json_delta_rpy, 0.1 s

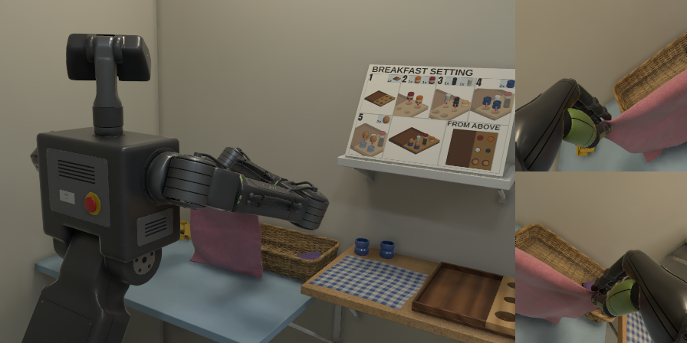R 539 -42 255, 26 1 -97, 97 1 26, 0, tips 14 36 124, 22 51 126, 5 51 127, -13 47 121, -28 49 109. L 537 184 248, 26 0 -97, -97 0 -26, 0, tips 15 -35 123, 22 -50 126, 3 -48 125, -13 -47 122, -27 -49 110. Base. Camera -708 -872 707, 81 53 -23, 55 -83 2

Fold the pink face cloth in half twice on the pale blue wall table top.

{"right": {"position": {"x": -10.0, "y": -0.1, "z": -4.5}, "rotation": {"roll": 0.0, "pitch": 0.7, "yaw": 0.0}}, "left": {"position": {"x": -10.0, "y": 0.0, "z": -4.4}, "rotation": {"roll": -0.1, "pitch": 0.7, "yaw": 0.0}}}
